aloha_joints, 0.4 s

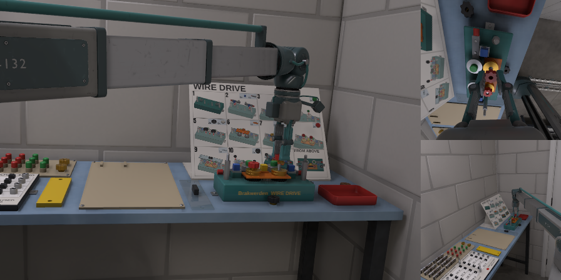R joints 52 92 210 210 0 -92 -153, 586 -697 109, 0 0 -100, -98 -18 0, 23. Torso joints 679. Base. Camera -416 -305 331, 96 -20 -19, -19 -98 6
[0.916, 1.609, 0.210, 0.210, 0.003, -1.609, -2.664, 0.24, 0.679, 0.000, 0.000, 0.000]

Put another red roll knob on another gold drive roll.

[0.914, 1.605, 0.210, 0.210, -0.001, -1.607, -2.661, 0.18, 0.679, 0.000, 0.000, 0.000]
